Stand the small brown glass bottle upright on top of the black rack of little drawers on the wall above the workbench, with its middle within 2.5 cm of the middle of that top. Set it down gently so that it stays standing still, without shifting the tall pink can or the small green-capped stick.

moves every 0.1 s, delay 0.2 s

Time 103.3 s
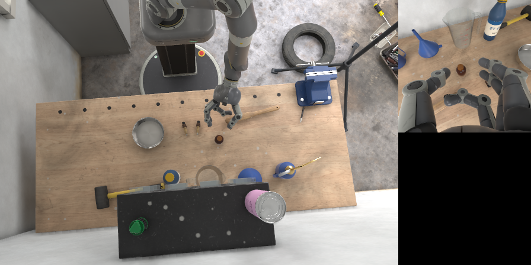C581 R524819315483566426404506527067t500455676i530539678m500545678r470474629e523676372

R501511497500494502500r500500496
R500506498r500501496
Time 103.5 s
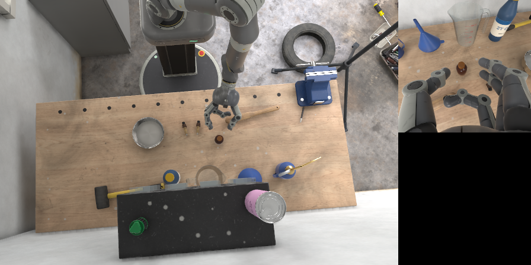C581 R524824314487565425402502519067t500455676i530539678m500545678r470474626e528681369

R500502499500499500500r500501496
Rr500501496
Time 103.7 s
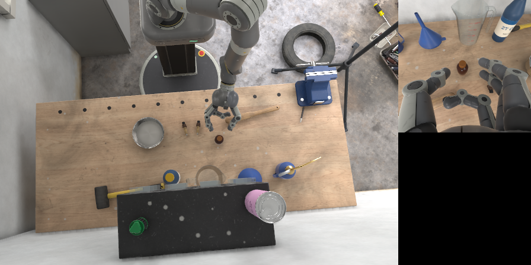C581 R524827314489565424401500514067t500455676i530539678m500545678r470474624e530684368

hold
hold
